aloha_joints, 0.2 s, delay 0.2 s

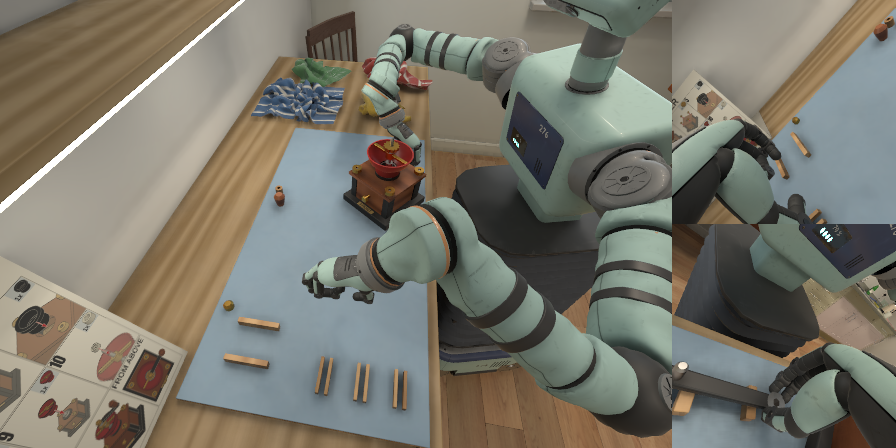R joints 74 68 -61 124 144 -86 -42, 343 -132 34, 0 0 -100, -68 73 0, 13, tips 13 27 104, 20 52 105, 5 53 105. L joints 58 70 -16 101 104 -102 51, 571 319 154, 0 -1 -100, -97 26 0, 26, tips 13 -13 91, 13 -67 91, 5 -37 62. Torso joints 180. Camera 598 555 594, -6 -65 -76, -100 9 0
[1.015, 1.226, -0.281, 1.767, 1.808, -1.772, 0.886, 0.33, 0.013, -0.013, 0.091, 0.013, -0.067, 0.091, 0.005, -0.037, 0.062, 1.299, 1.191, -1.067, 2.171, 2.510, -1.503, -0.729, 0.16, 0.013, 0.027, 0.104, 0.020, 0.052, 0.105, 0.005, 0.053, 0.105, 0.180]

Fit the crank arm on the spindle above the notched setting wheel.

[1.015, 1.226, -0.281, 1.767, 1.809, -1.772, 0.886, 0.33, 0.013, -0.013, 0.091, 0.013, -0.067, 0.091, 0.005, -0.037, 0.062, 1.311, 1.195, -1.062, 2.173, 2.524, -1.506, -0.718, 0.00, 0.015, 0.044, 0.098, 0.019, 0.043, 0.102, 0.005, 0.046, 0.102, 0.180]
